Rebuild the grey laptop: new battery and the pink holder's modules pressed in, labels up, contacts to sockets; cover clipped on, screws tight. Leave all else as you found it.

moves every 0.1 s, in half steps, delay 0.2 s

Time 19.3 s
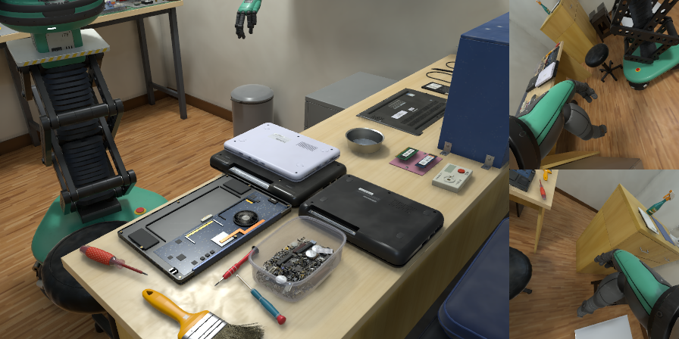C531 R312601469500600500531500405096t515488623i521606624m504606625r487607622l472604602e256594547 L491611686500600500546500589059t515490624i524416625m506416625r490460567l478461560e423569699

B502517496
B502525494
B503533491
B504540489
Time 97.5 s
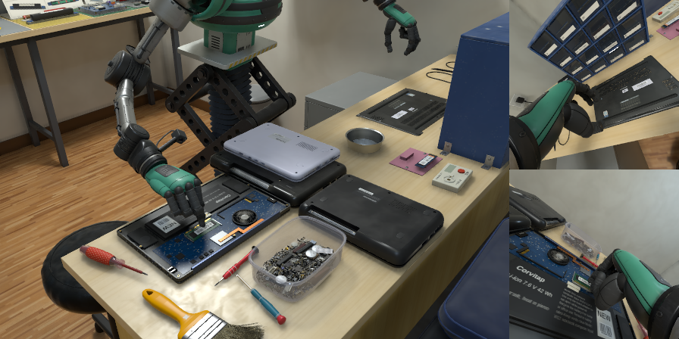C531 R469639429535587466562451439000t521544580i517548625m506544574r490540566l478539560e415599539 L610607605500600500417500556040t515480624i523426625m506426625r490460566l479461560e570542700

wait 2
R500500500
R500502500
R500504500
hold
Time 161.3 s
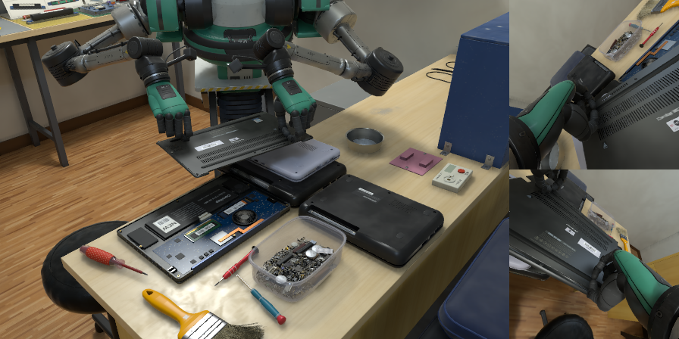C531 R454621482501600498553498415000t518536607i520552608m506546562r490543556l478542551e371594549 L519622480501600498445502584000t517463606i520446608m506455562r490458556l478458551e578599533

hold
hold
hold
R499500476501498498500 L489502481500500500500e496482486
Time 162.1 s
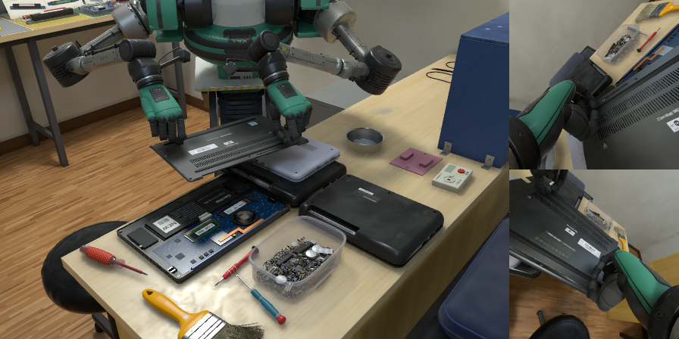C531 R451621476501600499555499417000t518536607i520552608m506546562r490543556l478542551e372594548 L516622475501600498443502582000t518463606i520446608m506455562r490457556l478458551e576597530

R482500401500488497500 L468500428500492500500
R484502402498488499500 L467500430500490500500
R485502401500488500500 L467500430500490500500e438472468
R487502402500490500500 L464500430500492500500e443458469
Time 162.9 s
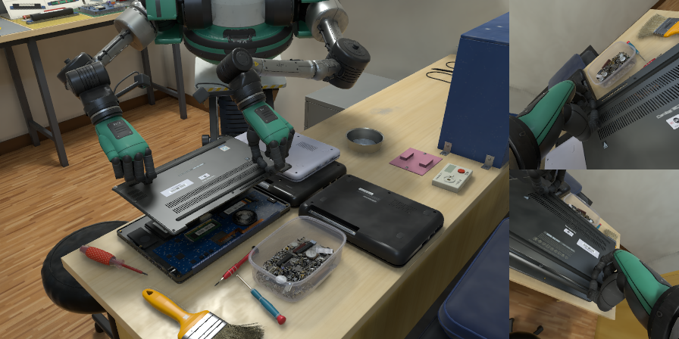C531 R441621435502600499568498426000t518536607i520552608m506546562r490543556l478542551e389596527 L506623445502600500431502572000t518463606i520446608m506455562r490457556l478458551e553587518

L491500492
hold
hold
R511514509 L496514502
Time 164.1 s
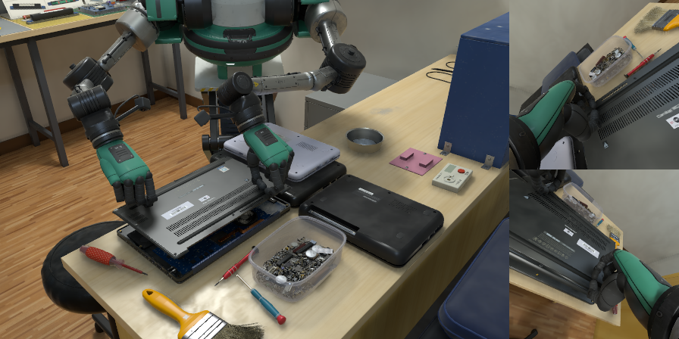C531 R441632433501600497568497427000t518536607i520552608m506546562r490543556l478542551e392598527 L506634443501600498431502572000t518463606i520446608m506455562r490457556l478458551e551591519

Rt504512493
R502502501 L499502502
R502514501 L499516502t502490494i501512492
R500528500502498501500 L499530502
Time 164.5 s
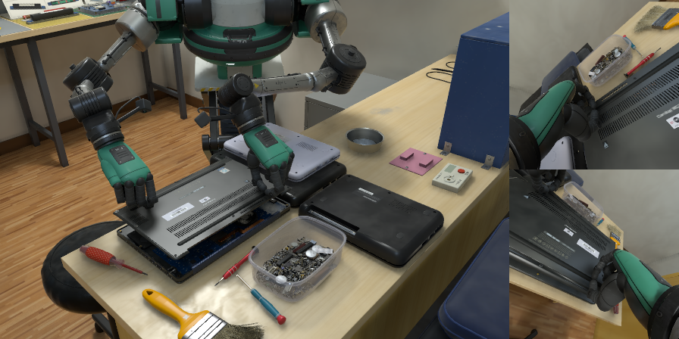C531 R441633433501600497568497427000t518536607i520552608m506546562r490543556l478542551e392599527 L506634443501600498431502572000t518463606i520446608m506455562r490457556l478458551e551591519

R500532500 L499532502500500500500
R500528500 L499526502
R500522500 L500522503
R499518502 L502518501
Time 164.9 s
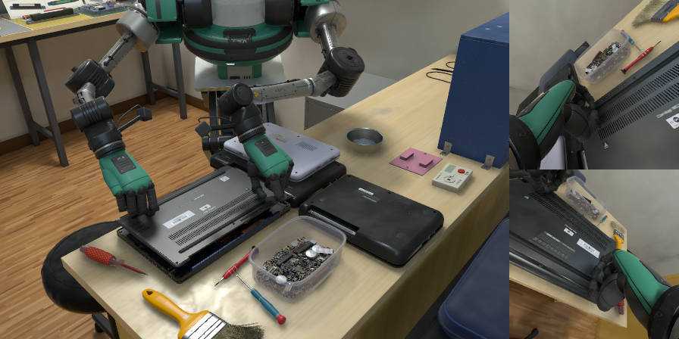C531 R441638433501600498569498428000t518536607i520552608m506546562r490543556l478542551e393600527 L506640443501600498431502572000t518463607i520447608m506455562r490457556l478458551e551593520

L500510500
R500502500
hold
hold
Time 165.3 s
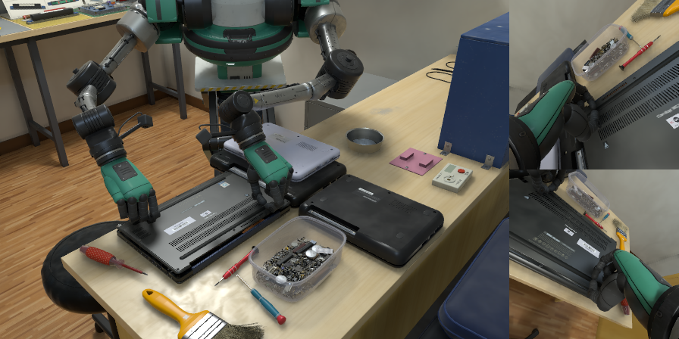C531 R441641433501600498569498427000t518536607i520552608m506546562r490543556l478542551e393601528 L506643444501600498431502572000t518463607i520447608m506455562r490457556l478458551e551595520

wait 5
R500504500503500500500 L500504500502500501500
R502512501504500501500 L500512500504500501500
R502518501504500501500 L500518500506500502500
R502518501 L500518500
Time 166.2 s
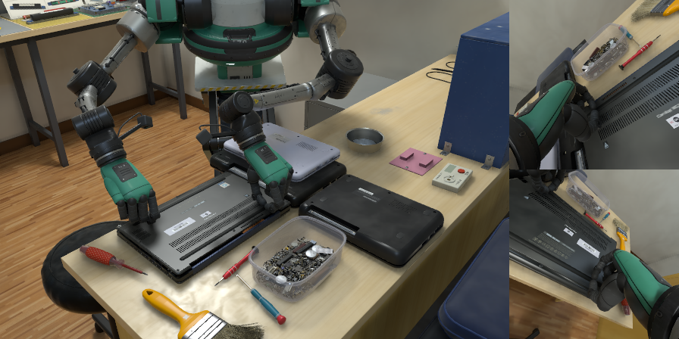C531 R441642433501600499569499428000t518536607i520552608m506546562r490543556l478542551e394601528 L506644444501600499431501572000t518463607i520447608m506455562r490457556l478458551e550595520

R502520501 L499522502
R500524500 L499522502
R502524501 L499522502
hold
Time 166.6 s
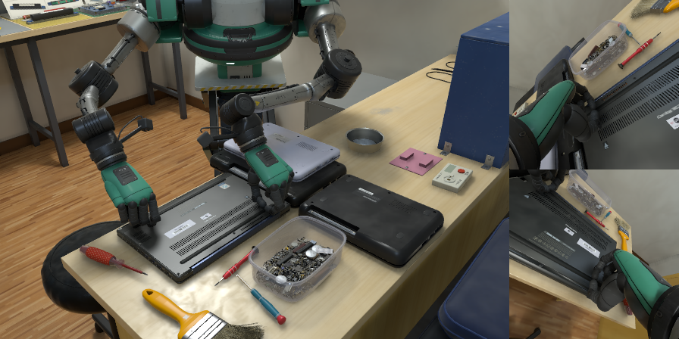C531 R441644433501600499569499427000t518536606i520553607m506546562r490543556l478542551e395602527 L506645443500600500430500572000t518464606i520447607m506455562r490457556l478458551e550595520

R502524501
L499524502
R502526501
Rt501512494 Lt501488494i501510494
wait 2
L497522500504502498500
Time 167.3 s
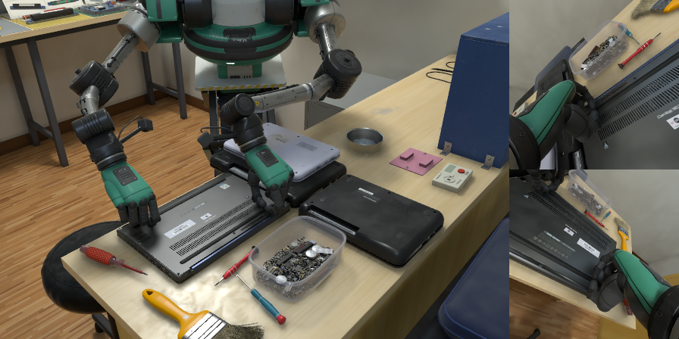C531 R441644433501600499569498427000t518536606i520552606m506546562r490543556l478542551e395602527 L506645443500600499430500572000t518464606i520447607m506455562r490457556l478458551e550596521

R502528501 L497524500
hold
hold
hold
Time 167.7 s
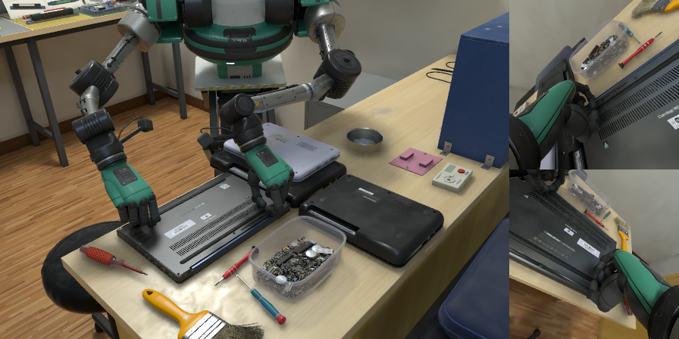C531 R441644433501600499569498427000t518535605i520552606m506546562r490543556l478542551e395602527 L506645444500600499430501572000t519464605i521446607m506455562r490457556l478458551e549596521

hold
R499518502t500506498i500495498 L498514499t500494497i499506497
R496508502t500501500i500499500 L501504498t500501500i500501500
R496506499t500499500i500501500 L503502500i500499500
Rt500498500i500502500 Lt501502500i501498500
Rt500497501i500503500 Lt500502501i500496501
R497502500t500496502i500504501 L500500500t500503500i501495501m500500501r500500501
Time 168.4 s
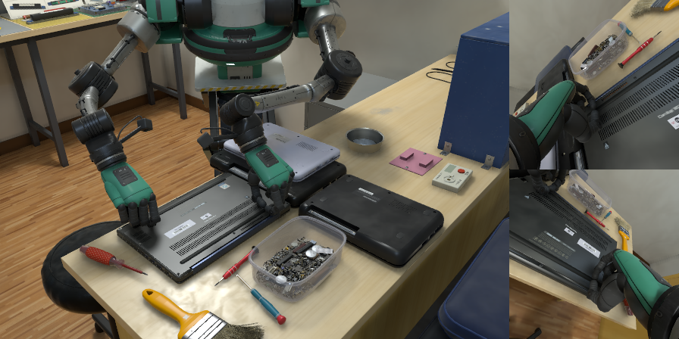C531 R441644433501600500569499428000t518535605i520553606m506546562r490543556l478542551e395602527 L507645443500600501431500572000t519465605i521447606m506455562r490457556l478458551e550596520

R499498502t500494501i499509502m500499504r500498504l501498502 L500496500t500503500i500493501l500500501
R499492502t500494501i499510502m500499506l500499503 L500488500
R500478500i499507501m500500506r500498507l501498506 L500474500t499500500i499496500m500501504r500502502l501502502
R500460500t500501500i499501500m500500506l500499504 L500462500i498499500m500501507r500503504l500501502
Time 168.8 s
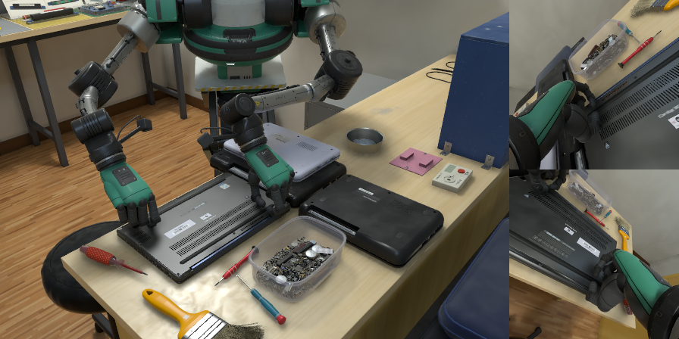C531 R440644433500600500569500428005t518531606i520558607m506545563r490543557l478541551e395602527 L507645444501600501431500572005t519468605i521441607m506455563r490458556l478458552e550596520

R500450500t500503500i499499500m500499505r500500504l500500502 L500450500m500501507r500501506l501503503
R500450500t500503500m500499504r500500502l500500502 L500448503t499500501i498500501m500500506r500500505l501501505
R500466500r500500502 L500466503i499500500m500500504r500500504
Li499500500
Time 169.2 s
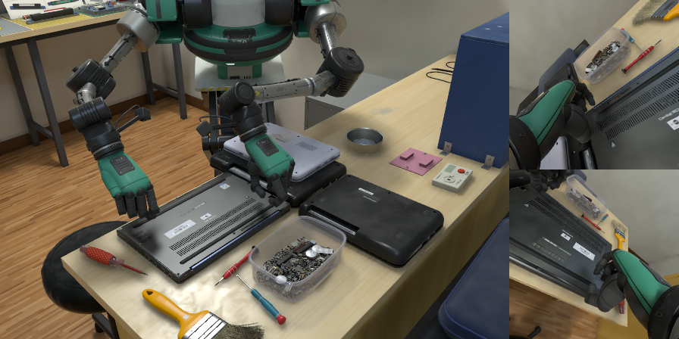C531 R440636433500600500569500427009t518529607i518563607m506544572r490541564l478540557e394600526 L507637443501600501431500572006t518468606i519438607m506457570r490460561l478460554e550593519

Rm500500501r500500501l501500501 Lr500500502l500500502
R500500500
L500500500
L500500500
R500510500 L500510500m500500501
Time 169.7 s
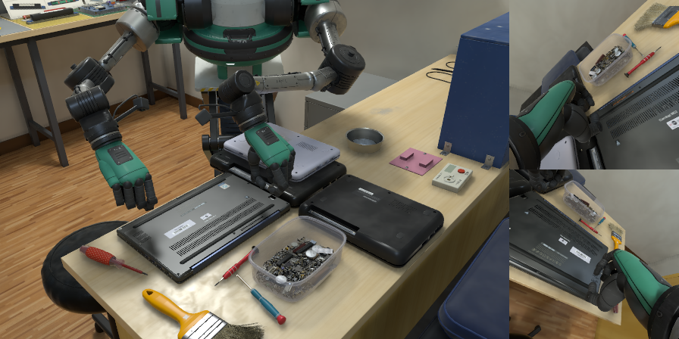C531 R440632433500600500569500427007t518531607i518563608m506543574r490541566l479540559e394598526 L507633443501600501431500572006t517468607i518438608m506457574r490460566l479461559e551592519

R500528500 L500528500
R500540500 L500540500
R500544500 L498544499
R500538500 L500538500
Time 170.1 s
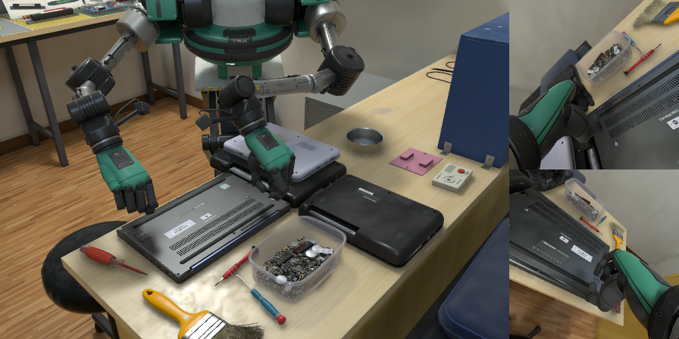C531 R440636433500600500569500427007t518531607i518563608m506543574r490541566l479540559e394599526 L507636443501600501431500572006t517468607i518438608m506457574r490460566l479461559e550593519

R502528501 L500528500e502506501
R502516501 L500516500
hold
R500500500
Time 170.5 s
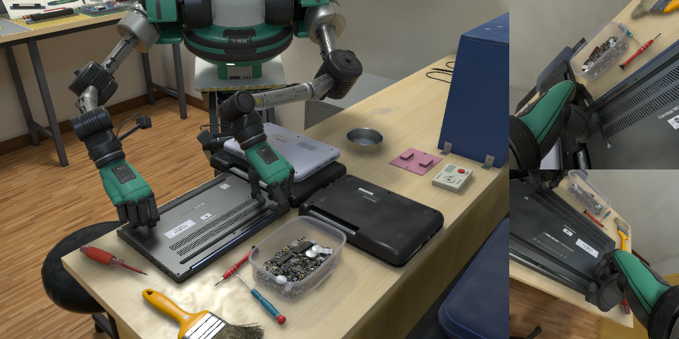C531 R440643433500600500569500427007t518531607i518563608m506543574r490541566l479540559e395602527 L507644443501600501431500572006t517468607i518438608m506457574r490460566l479461559e550595520

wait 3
R500502500 L500502500
R502504501 L500504500
R502504501
R499504502 L500504503
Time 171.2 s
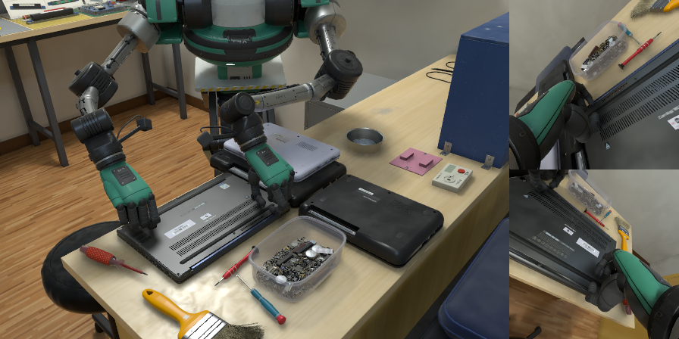C531 R440643433500600500569500427007t518531607i518563608m506543574r490541566l479540559e395602527 L507644443501600501431500572006t517468607i518438608m506457574r490460566l479461559e550595520

R499504502
L500504500
hold
hold
Ri500499501 Lt500501500
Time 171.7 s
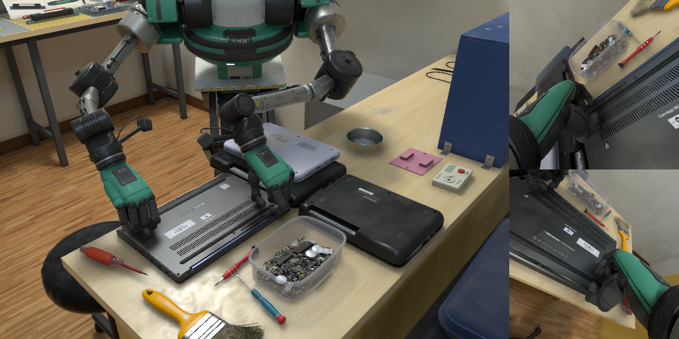C531 R440644433500600500569500427007t518531606i518563607m506543574r490541566l479540559e395602527 L507645443501600501431500572006t517468606i518438607m506457574r490460566l479461559e550596520

Ri499499501 Li500499501
Lt501501500
Li499499501
Rt500505500i501495501 Lt500495500i500504501
hold
Ri501495500 Li501505500
Ri500495500 Lt500502500i501505500
Rt500497500i500495500 Li500505500
Ri500495500 Li500504500
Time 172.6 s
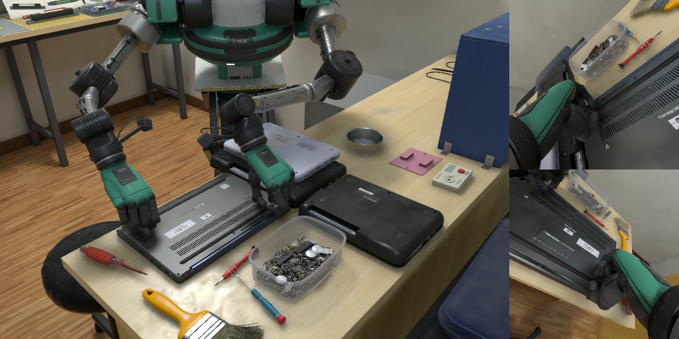C531 R441643433501600500569500427001t518535607i519558608m506543574r490541566l479540559e395602527 L507645443501600501431500572001t517465607i518441608m506457574r490460566l479461559e550596520

Ri501495500 Li500504500
Rt500505498i500497498m500500499r500500499 Lt500498499i500501499
Rt501510496i501494496m500500497r500500497l500500498 Lt501493497i501505497m500500498r500500498l500500498
Rt501513494i502491494m500500497 Lt501489495i502508495m500500497r500500497l501500497
